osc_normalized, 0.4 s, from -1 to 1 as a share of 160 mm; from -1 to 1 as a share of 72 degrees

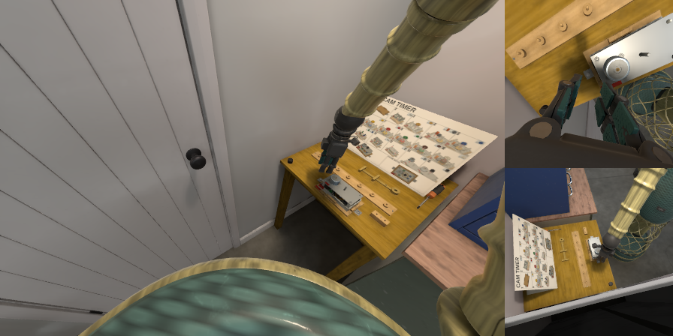R 686 -206 907, 4 1 -100, -100 4 -4, 35. Camera 129 14 1414, 69 12 -72, 17 -98 0

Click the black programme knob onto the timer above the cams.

[0.333, 0.404, -0.121, 0.003, -0.045, 0.295, 0.37]
